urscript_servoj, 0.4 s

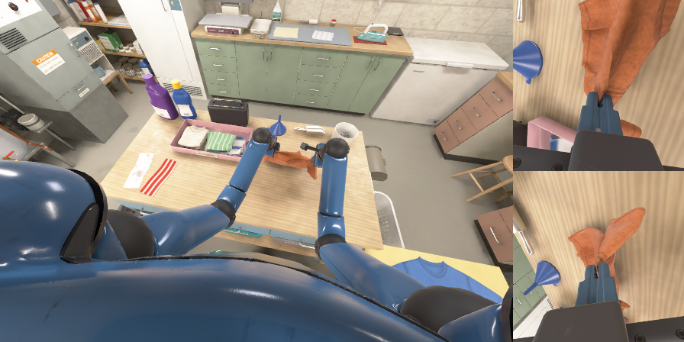R joints -6 17 105 1 -96 96, 607 -151 207, 44 7 -89, -90 0 -44, 2. L joints -15 23 89 4 -82 -77, 647 46 172, 46 -20 -87, -88 1 -47, 4. Torso joints 840. Base. Camera 98 14 852, 52 11 -85, 21 -98 0
servoj([-0.1120, 0.2990, 1.8355, 0.0235, -1.6695, 1.6734]) # right
rq_move(248) # right
servoj([-0.2651, 0.3940, 1.5542, 0.0701, -1.4333, -1.3515]) # left
rq_move(245) # left
set_torso([0.840])
set_base([0.000, 0.000, 0.0000])

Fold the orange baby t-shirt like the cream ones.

servoj([-0.1220, 0.2123, 1.9039, 0.0202, -1.7146, 1.6839]) # right
rq_move(245) # right
servoj([-0.2841, 0.3249, 1.6221, 0.0648, -1.4997, -1.3178]) # left
rq_move(255) # left
set_base([0.000, 0.000, -0.0002])
